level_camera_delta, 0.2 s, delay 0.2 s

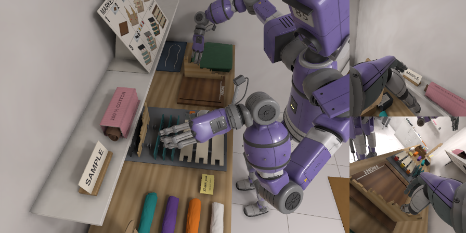R 84 861 1131, -21 98 -1, -6 -3 -100, 30, tips 15 24 125, 24 69 125, 6 69 125, -10 40 64. L -19 508 384, -75 55 36, 59 31 74, 96, tips 15 12 123, 21 -106 124, 4 -106 125, -13 -107 122. Base. Camera 1026, -4 77 63, 100 5 0

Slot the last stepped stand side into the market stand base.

R463522432501520504499t500500500i500500500m500500500r500500502 L500500501 B500500500
